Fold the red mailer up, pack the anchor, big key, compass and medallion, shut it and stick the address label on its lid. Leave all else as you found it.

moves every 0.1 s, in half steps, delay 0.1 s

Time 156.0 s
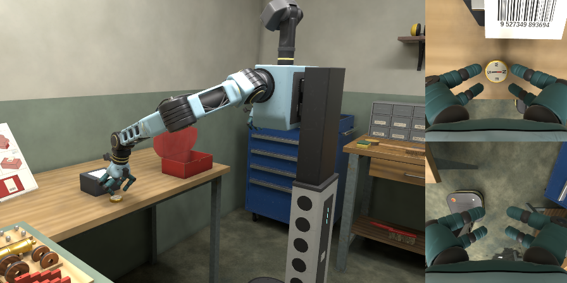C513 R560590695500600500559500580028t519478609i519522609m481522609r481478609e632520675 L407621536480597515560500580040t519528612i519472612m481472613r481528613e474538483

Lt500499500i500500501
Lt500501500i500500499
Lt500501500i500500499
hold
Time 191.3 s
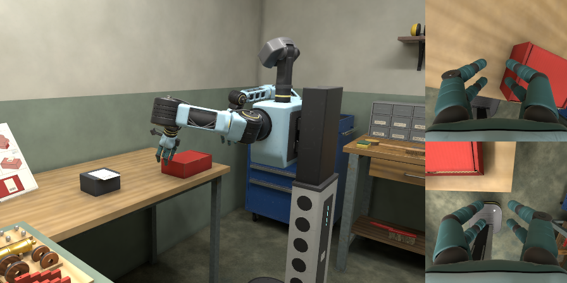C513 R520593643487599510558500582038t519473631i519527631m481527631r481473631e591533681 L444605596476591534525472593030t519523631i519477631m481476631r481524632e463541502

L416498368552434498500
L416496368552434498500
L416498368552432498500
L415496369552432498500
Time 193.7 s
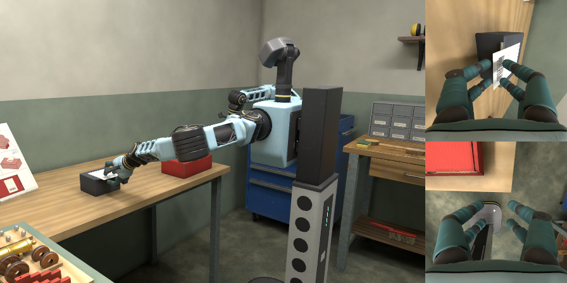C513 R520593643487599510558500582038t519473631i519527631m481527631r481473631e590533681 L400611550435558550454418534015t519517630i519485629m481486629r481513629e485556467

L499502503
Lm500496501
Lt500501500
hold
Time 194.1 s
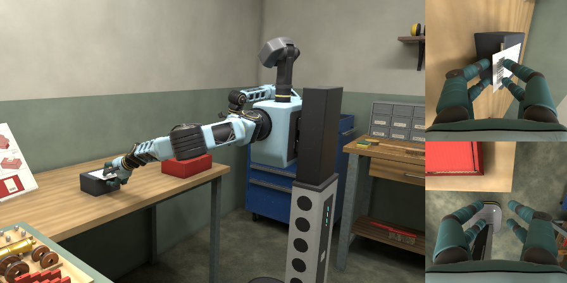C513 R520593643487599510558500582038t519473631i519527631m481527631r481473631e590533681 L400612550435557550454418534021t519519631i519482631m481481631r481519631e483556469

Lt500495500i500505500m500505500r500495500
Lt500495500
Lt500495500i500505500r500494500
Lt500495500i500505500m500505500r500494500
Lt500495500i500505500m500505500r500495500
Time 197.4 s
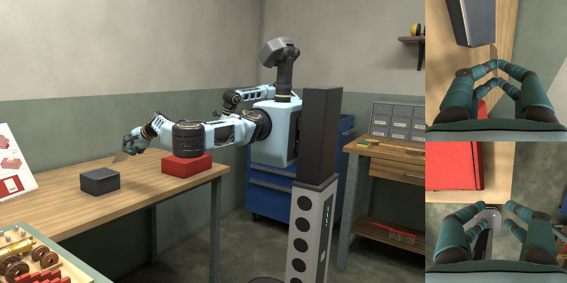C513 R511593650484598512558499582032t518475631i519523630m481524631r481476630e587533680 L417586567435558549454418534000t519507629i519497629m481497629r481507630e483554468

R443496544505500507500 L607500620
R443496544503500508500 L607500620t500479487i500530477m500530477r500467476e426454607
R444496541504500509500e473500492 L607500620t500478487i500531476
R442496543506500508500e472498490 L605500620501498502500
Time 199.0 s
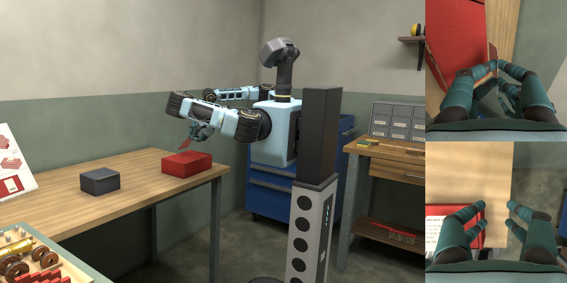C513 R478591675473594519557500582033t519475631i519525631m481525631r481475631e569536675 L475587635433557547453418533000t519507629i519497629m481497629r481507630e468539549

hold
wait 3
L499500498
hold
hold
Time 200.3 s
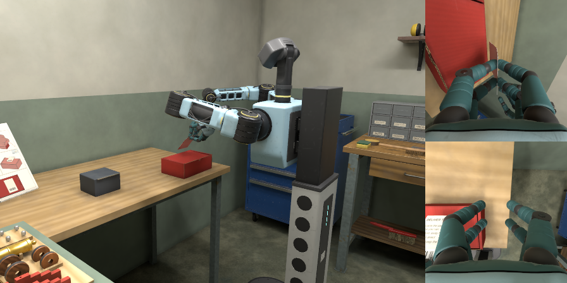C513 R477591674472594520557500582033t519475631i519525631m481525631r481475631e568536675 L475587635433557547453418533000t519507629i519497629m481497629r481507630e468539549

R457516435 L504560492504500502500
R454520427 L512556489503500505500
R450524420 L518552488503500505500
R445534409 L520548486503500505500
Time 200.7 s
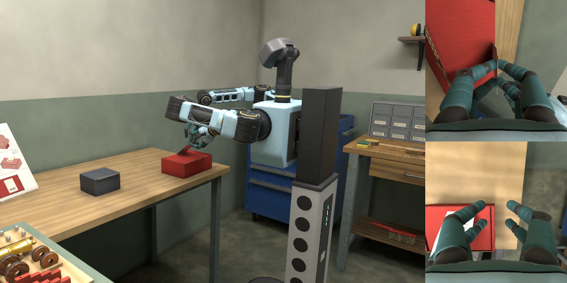C513 R471594665473594520557499582033t519475631i519525631m481525631r481475631e561537670 L475596634432556548454417532000t519507629i519497629m481497629r481507630e468544551

R441542404 L519544485
R448548414e436522442 L514534488502500503500
R463550433e451522454 L510524490
R480548458 L507512495501500502500
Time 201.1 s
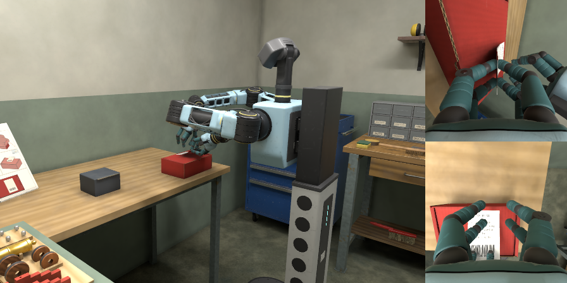C513 R461601650473594520557499582033t519475631i519525631m481525631r481475631e548540660 L478604632431553549456415530000t519507629i519497629m481497629r481507630e468548553

R494546477 L506506498
R502532492
R503518498
hold
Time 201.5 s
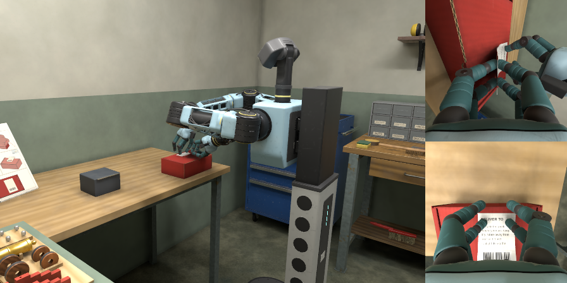C513 R459607646472594520557500582033t519475631i519525631m481525631r481476631e546542658 L479605632431553549457415530000t519507629i519497629m481497629r481507630e468549553

Rr500499501
Rr500498501
Rm500502501
Rr500498502
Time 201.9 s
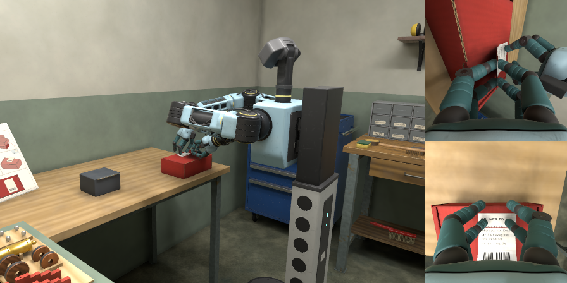C513 R459607646473594520557500582033t519475631i519525631m481524630r481476630e546542658 L479605632431553549456415530000t519507629i519497629m481497629r481507630e468549553

Rr500497502
Rm500503502
L498500501
Rr500496502
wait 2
Rm500504501r500495501 Lt500489494i500517490m500517490r500481489
Lt500499500i500499500m500500501r500501500
Lt500502500i500498500m500498500r500502500
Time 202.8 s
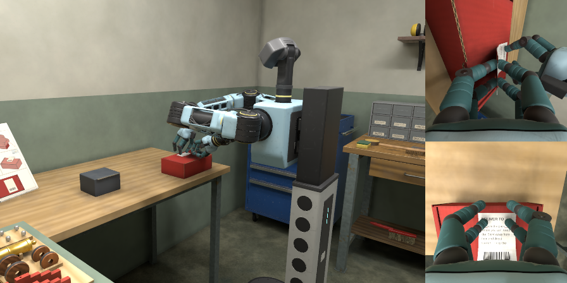C513 R459607646472594519557500582033t519475631i519525631m481524631r481476631e546542658 L479605632431553549456415530000t519507629i519497629m481496629r481507630e468549553

Rm500505501r500494501 Lt500504500i500496500m500496500r500504500
L500498500t500509500i500489500m500490500r500508500
Lt500509501i500486501m500487501r500509500
Rr500494502 Lt500506501i500486501m500490501r500506500
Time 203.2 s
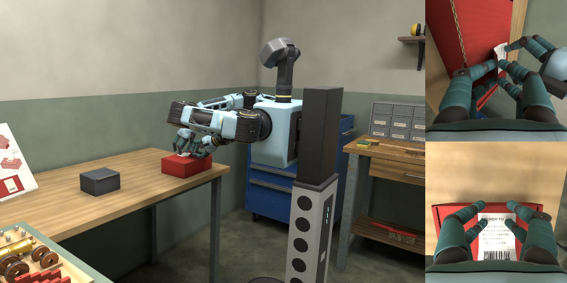C513 R459607646473594519557500582033t519475631i519525631m481524631r481476631e546542658 L479605632431553549456415530008t519514630i519490629m481490630r481513630e468549553

Rm500506502 L500500500i500489502m500495501r500503501
Rr500493502 L500500500
Li500495501
L500498500i500498500
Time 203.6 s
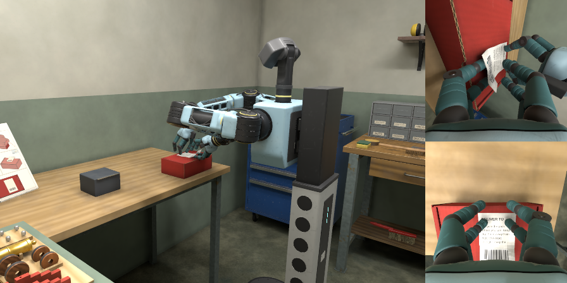C513 R459607646473594519557500582033t519475631i519525631m481524631r481476631e546542658 L479605632431553549457415530023t519518631i519478631m481482631r481518631e468549553

Rm500507502 Li500499501
Rr500492502 L500496500i500501501
L502496499
Rm500508501 L500496500i500502500
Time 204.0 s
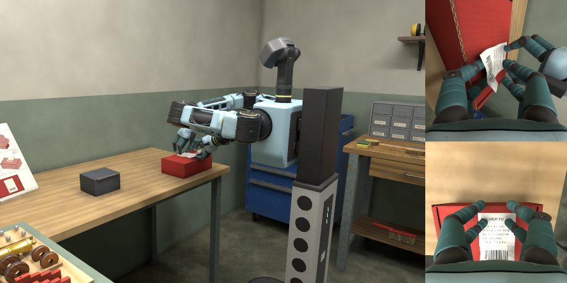C513 R459607646473594519557500582033t519475631i519525631m481524631r481476631e546542658 L479605632431553549456415530024t519518631i519478632m481482631r481518631e468549553

L502496499i500503500
Rr500491502 L502496499
L505496497i500503500
L508496494i500502499
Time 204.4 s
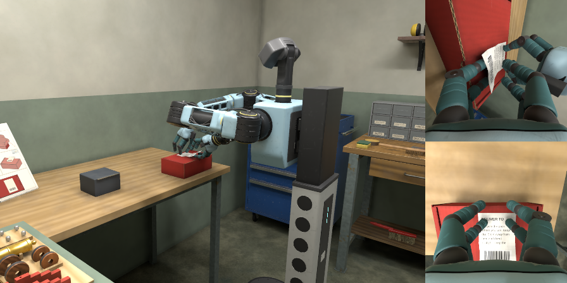C513 R459607646473594519557500582033t519475631i519525631m481525631r481476631e546542658 L479604632431553549456415530021t519518631i519480632m481482631r481518631e468548553

Rm500507502 L512496492i500502499
Rr500490502 L512496489i500502499
L510498490
Li500502498
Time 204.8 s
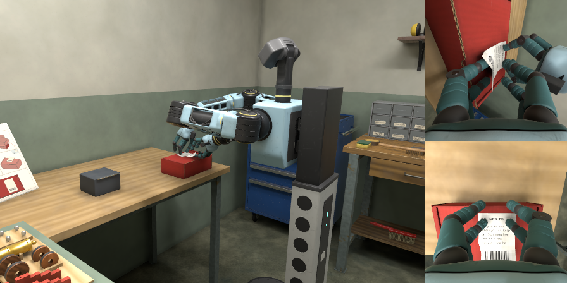C513 R459607646473594519557500582033t519475631i519525631m481525631r481476631e546542658 L480604632431553549457415530020t519518631i519481632m481482631r481518631e468548553

Rr500490502
Li500500499
Li500499501
Li500499501
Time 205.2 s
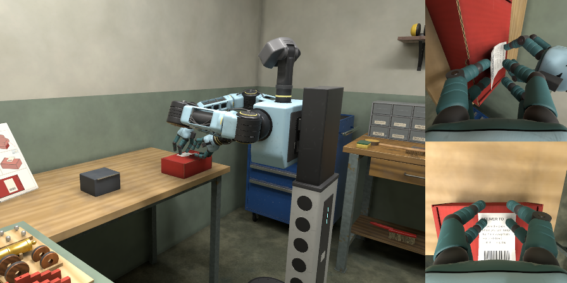C513 R459607646473594519557500582033t519475631i519525631m481525631r481475631e546542658 L481604630431553549457415530018t519518631i519483630m481482631r481518631e468548553

hold
Rm500507501
L505498497
R501508502 L515496487499500498500e500492500
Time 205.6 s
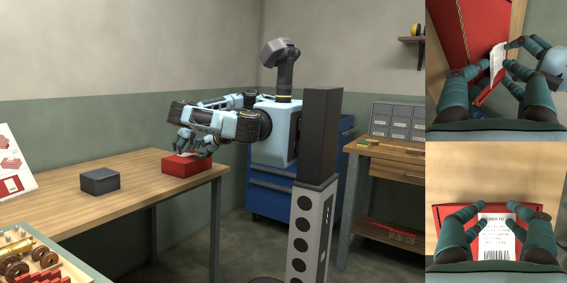C513 R459607646473594519557500582033t519475631i519525631m481525631r481475631e546542658 L481604631431553549457415530019t519518631i519482631m481482631r481518631e468548553

R504500499r500490501 L527490472495500493500e499486496
R509486496500500500500 L529480451490500485500
R516476489498500497500m500505501 L513468430484500477500
R526472482493500490500m500502501r500496501 L475458411477500467500
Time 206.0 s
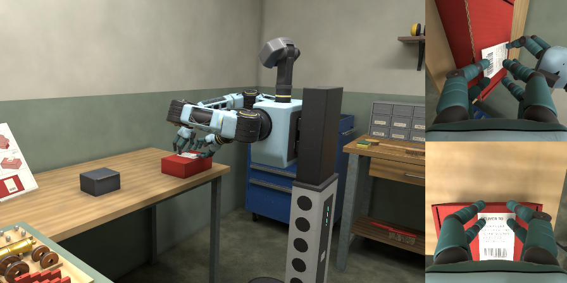C513 R460606646473594519557500582033t519475631i519525631m481530632r481468632e547541659 L484602626433557547453418533019t519518631i519482631m481482631r481518631e467546550

R535476476489500484500m500496500r500505500 L438450397474500462500
R540484473485500479500m500494499r500508499 L413448388472500459500
R538492471483500475500 L403448387470500457500
R540498473482500474500r500505499 L406450392472500459500
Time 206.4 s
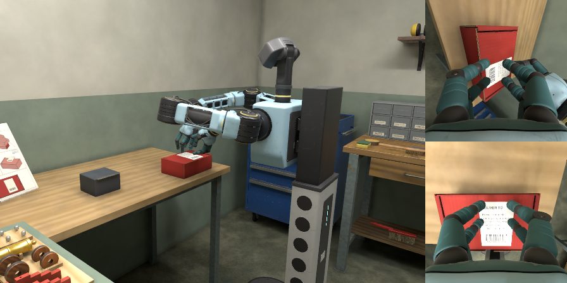C513 R464603643479597515557500582033t519475631i519525631m481528632r481470632e548540660 L477596612444573540440432542019t519518631i519482631m481482631r481518631e462542532

R535506476482500474500 L422456408476500465500e511490376
R527520483483500475500 L449470440484500477500
R518532490486500480500 L474484469
R512540496491500487500
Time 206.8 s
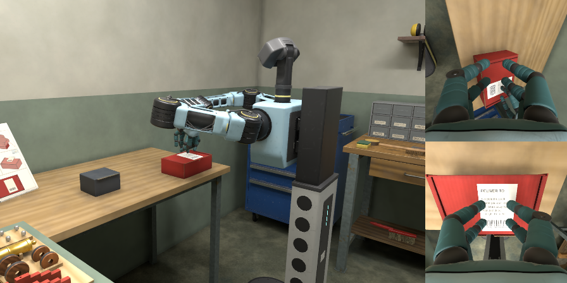C513 R470604638494600504557500582033t519475631i519525631m481526631r481475631e546543658 L464589597461588529428452551019t519518631i519482631m481482631r481518631e462540508

R506538498
R504530499498500497500
R503516501
R503506501t500499500
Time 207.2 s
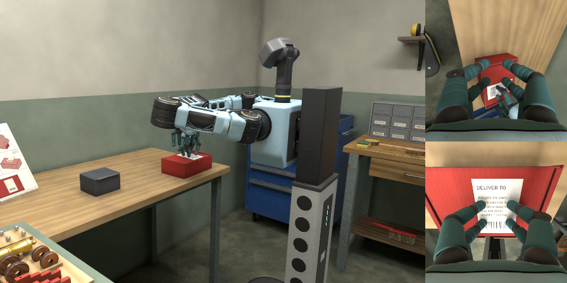C513 R471609638498600501557500582033t519476631i519525631m481526631r481475631e545545658 L463589596462588528428453551019t519518631i519482631m481482631r481518631e462540508

R504494499
R509482496 L501500502
R518476490
R529482482
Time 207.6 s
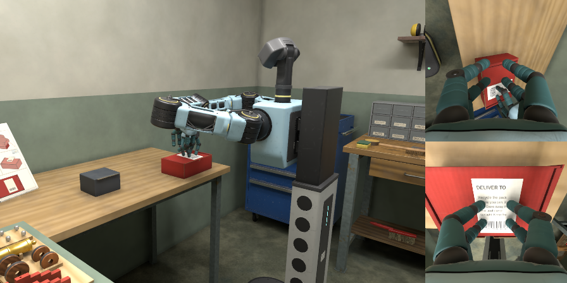C513 R471608637499600501557500582034t519475631i519525631m481525631r481475631e546544658 L462589596462588527428453551019t519518631i519482631m481482631r481518631e462540508

R532496480
R526516485
R514526493
R508526497
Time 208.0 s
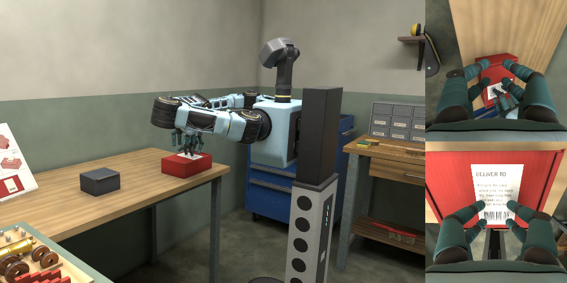C513 R475608635499600501557500582034t519475631i519525631m481525631r481475631e547544660 L463589596462588527428453551019t519518631i519482631m481482631r481518631e462540508

hold
R504502499501500502500
R503484498501500502500
R503456498503500505500
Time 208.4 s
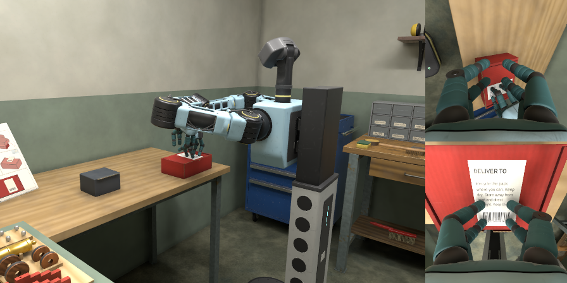C513 R475609635498600501557500582034t519475631i519525631m481525631r481475631e548544661 L463589596462588527428453551019t519518631i519482631m481482631r481518631e462540508

R513430508506500508500
R542422532508500512500
R573426559509500513500e581452561
R597434581509500513500e610456575
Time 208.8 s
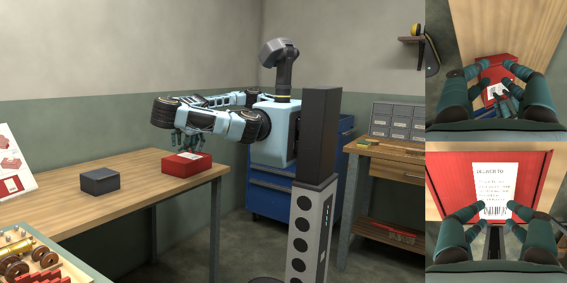C513 R477601636494600504557500582034t519475631i519525631m481525631r481475631e551540663 L463589596462588527428453551019t519518631i519482631m481482631r481518631e462540508

R609438595509500513500
R616440597509500513500
R603448587508500512500
R571464558
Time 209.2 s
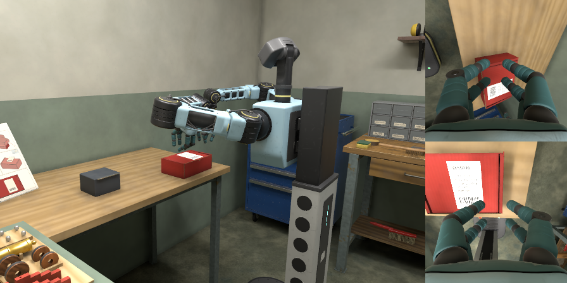C513 R492591649486599509557500582034t519475631i519525631m481525631r481475631e570533675 L463589596462588527428453551019t519518631i519482631m481482631r481518631e462540508

R538482530
R514494510
hold
hold
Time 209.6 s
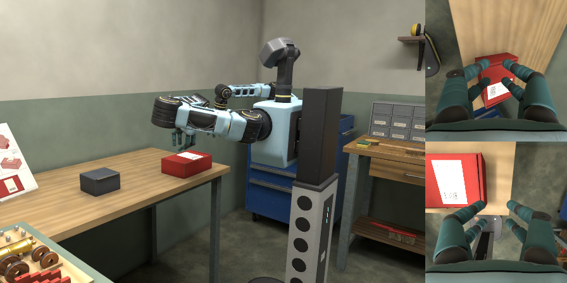C513 R501587656483598511557501582034t519475631i519525631m481525631r481475631e581533679 L463589596462588527428453551019t519518631i519482631m481482631r481518631e462540508

hold
hold
hold
R503500501 L503500498
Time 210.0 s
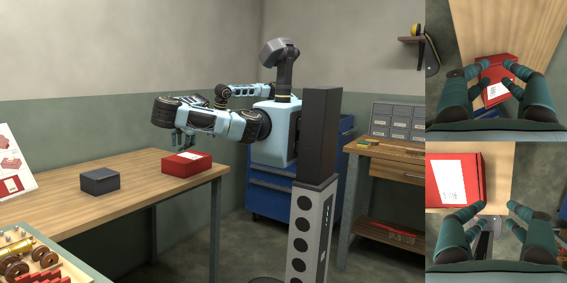C513 R501587657483598511557500582034t519475631i519525631m481525631r481475631e581533679 L463589596462588527428453551019t519518631i519482631m481482631r481518631e462540508

hold
hold
R503498498 L502498499
L502498499
hold
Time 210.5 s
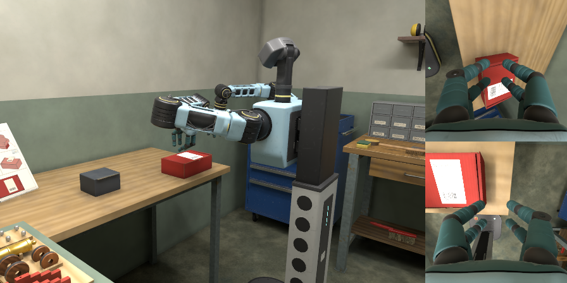C513 R501587657483598511557500582034t519475631i519525631m481525631r481475631e581533679 L463589596462588527428453551019t519518631i519482631m481482631r481518631e462540508

hold
hold
hold
hold
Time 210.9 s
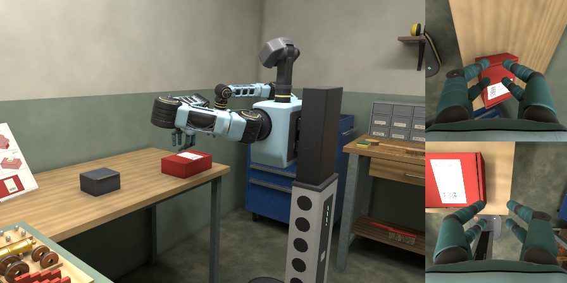C513 R501586656483598511557500582034t519475631i519525631m481525631r481475631e581533679 L463589596462588527428453551019t519518631i519482631m481482631r481518631e462540508

done
